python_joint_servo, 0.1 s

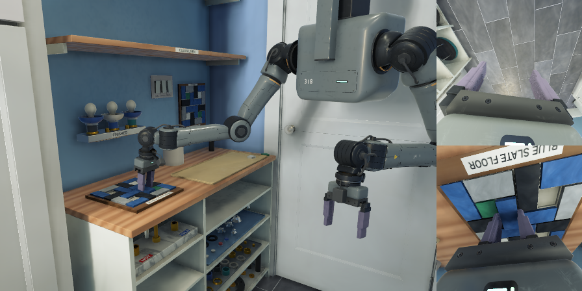R joints 27 12 12 63 27 -86 25, 558 -487 38, 6 -14 -99, 92 39 0, 36. L joints -29 16 -16 131 12 -95 9, 267 218 55, 9 5 -99, 2 100 5, 94. Torso joints 535. Base. Camera 1032 674 465, -57 -79 -21, -81 59 0
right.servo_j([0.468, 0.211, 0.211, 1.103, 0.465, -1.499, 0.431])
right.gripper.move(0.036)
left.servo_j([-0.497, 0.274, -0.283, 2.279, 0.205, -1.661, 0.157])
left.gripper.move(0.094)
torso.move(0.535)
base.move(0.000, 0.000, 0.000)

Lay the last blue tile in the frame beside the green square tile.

right.servo_j([0.468, 0.208, 0.215, 1.095, 0.462, -1.488, 0.431])
right.gripper.move(0.026)
